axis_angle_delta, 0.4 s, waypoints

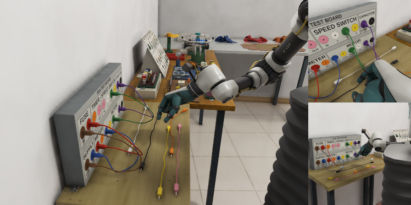R 401 -406 109, 63 25 -74, 21 -97 -15, 12, tips 15 28 124, 15 66 126, 7 43 74, -10 40 66, -22 39 60. Base. Camera 752 303 532, -37 -83 -42, -91 41 0

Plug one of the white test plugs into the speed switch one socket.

position: 3.0 0.6 -4.8; rotation: -0.05 -0.10 0.99 19.3; gripper: 1.2; thumb: 0.0 0.0 0.0; index: 0.0 0.0 0.0; middle: -0.1 0.0 0.0; ring: 0.0 0.0 0.0; little: 0.0 0.0 0.0
base: 0.0 0.0 0.0
